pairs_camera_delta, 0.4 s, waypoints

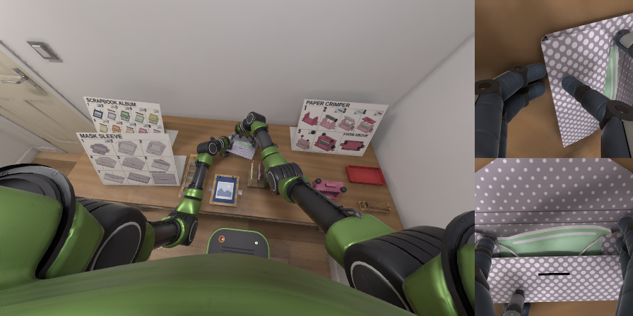R 35 -105 989, 5 43 90, 95 27 -18, 126, tips 0 -75 145, 12 74 147, -12 75 147. L -51 -46 955, 21 23 95, 58 -81 7, 16, tips 0 17 146, 12 -17 146, -12 -16 147. Base. Head 6 60. Camera 827, 0 -50 -87

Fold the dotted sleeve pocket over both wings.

R: position x=+2 y=+3 z=+5 rotation rx=+0.1 ry=-0.2 rz=-0.1 grip=-8 thumb thumb_x=+0 thumb_y=+3 thumb_z=+1 index index_x=+0 index_y=-1 index_z=+0 middle middle_x=+0 middle_y=-7 middle_z=+2 | L: position x=+0 y=+1 z=+2 rotation rx=-0.2 ry=-0.2 rz=+0.0 grip=-1 thumb thumb_x=+0 thumb_y=-1 thumb_z=+0 index index_x=+0 index_y=+1 index_z=+0 middle middle_x=+0 middle_y=+0 middle_z=+0 | base forward=+0 left=+0 turn_left=+0.0
